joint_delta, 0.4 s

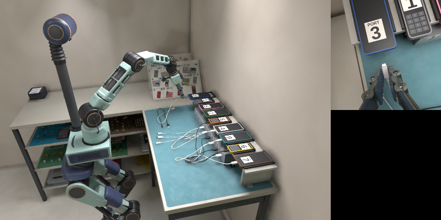R joints -20 47 25 68 -36 57 54, 631 340 133, 33 -1 -94, -3 -100 0, 12. Torso joints 292. Base. Camera 191 -1113 871, 18 85 -49, 97 -23 -4

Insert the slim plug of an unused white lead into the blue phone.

R497522496460500513488488
